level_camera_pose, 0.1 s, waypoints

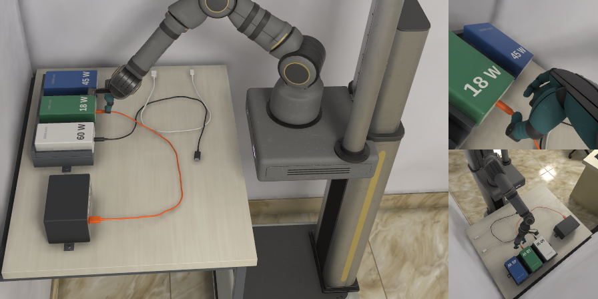R -276 1211 1394, -27 96 -1, -14 -3 99, 18, tips 14 18 90, 14 61 92, 5 36 62. Base. Camera 1281, 3 70 71, 100 -5 0
R431803599473596499486497599018t500500500i500500500m500500500 B500500500

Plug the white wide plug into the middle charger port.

R440795608479598506456485589018t500498500i501500500 B501500501
